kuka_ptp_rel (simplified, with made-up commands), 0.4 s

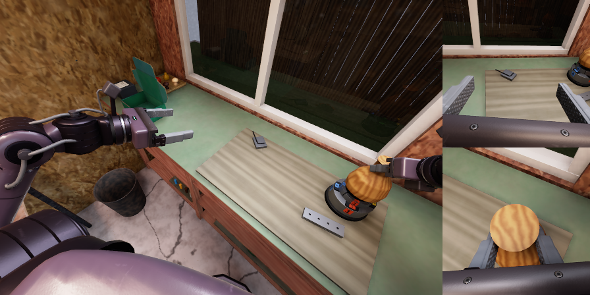R joints 124 72 -122 114 -53 -9 -62, 565 -304 226, 59 12 -80, 19 -98 -1, 45. L joints -33 45 62 144 -59 9 -99, 421 270 337, 79 -53 -31, -55 -84 4, 110. Torso joints 761. Base. Camera 128 28 632, 63 25 -74, 37 -93 0

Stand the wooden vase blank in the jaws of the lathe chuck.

R: PTP_REL {A1 -0.37, A2 0.14, A3 -0.16, A4 0.05, A5 0.44, A6 -0.28, A7 -0.23}
R: GRIP(35.3)
